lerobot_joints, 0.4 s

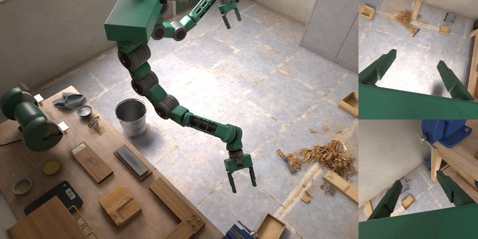R joints 29 16 28 62 131 77 14, 573 -671 970, 35 -67 -65, -89 -46 0, 86. L joints 39 -6 59 77 156 147 -116, 464 449 1082, 49 -29 -82, -58 -82 -5, 104. Torso joints 316. Base. Camera 399 -1288 2147, -11 63 -77, 99 16 -1
{"right_j1.pos": 29.0, "right_j2.pos": 16.5, "right_j3.pos": 28.3, "right_j4.pos": 61.8, "right_j5.pos": 130.9, "right_j6.pos": 76.7, "right_j7.pos": 14.0, "right_grip.pos": 83, "left_j1.pos": 39.3, "left_j2.pos": -5.8, "left_j3.pos": 58.5, "left_j4.pos": 77.0, "left_j5.pos": 155.7, "left_j6.pos": 147.2, "left_j7.pos": -116.2, "left_grip.pos": 100, "t1.pos": 316.4, "forward.pos": 0.0, "left.pos": 0.0, "turn_left.pos": 0.0}

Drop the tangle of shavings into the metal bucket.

{"right_j1.pos": 28.9, "right_j2.pos": 16.4, "right_j3.pos": 28.3, "right_j4.pos": 61.8, "right_j5.pos": 130.8, "right_j6.pos": 76.7, "right_j7.pos": 14.2, "right_grip.pos": 83, "left_j1.pos": 39.4, "left_j2.pos": -5.6, "left_j3.pos": 58.5, "left_j4.pos": 76.8, "left_j5.pos": 155.8, "left_j6.pos": 147.2, "left_j7.pos": -116.3, "left_grip.pos": 100, "t1.pos": 316.4, "forward.pos": -6.1, "left.pos": 68.3, "turn_left.pos": -9.7}
